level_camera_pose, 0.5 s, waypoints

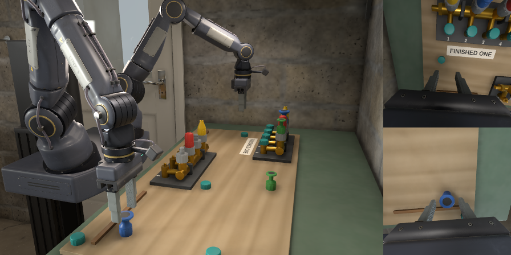R -158 372 662, 0 100 0, -32 0 -95, 56. L 201 302 1347, 0 100 0, -32 0 -95, 40. Base. Camera 447, -1 27 96, 100 3 0
R460593416500600500468500405056 L550575587500600500468500405040 B500500500

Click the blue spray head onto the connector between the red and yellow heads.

R460603416 L550576587
